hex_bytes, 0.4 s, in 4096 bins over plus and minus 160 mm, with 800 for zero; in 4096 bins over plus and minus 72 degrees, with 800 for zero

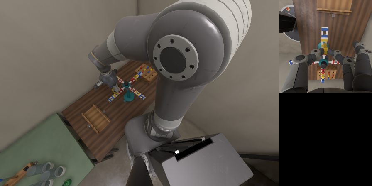R -190 562 365, -5 100 4, -75 -6 65, 7, tips 0 -16 175, 30 95 177, 0 15 177, -30 96 176. Base. Camera 869, 0 86 50, 100 0 0

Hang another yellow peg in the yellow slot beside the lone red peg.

7F87EF8697FF8017F2FFF800800800800800800800800800800800800800800800
